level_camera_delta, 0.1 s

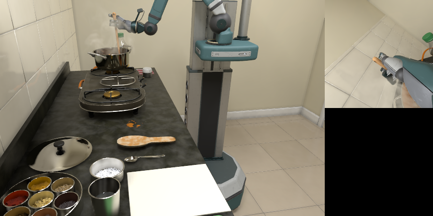R -297 145 1426, -84 -13 -53, -54 9 84, 0, tips 54 100 78, 23 46 56, 5 45 53. Base. Camera 1343, 0 41 91, 100 0 0

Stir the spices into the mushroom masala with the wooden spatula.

R489500547499509501500t501500500i500502499m500503498 B500500500
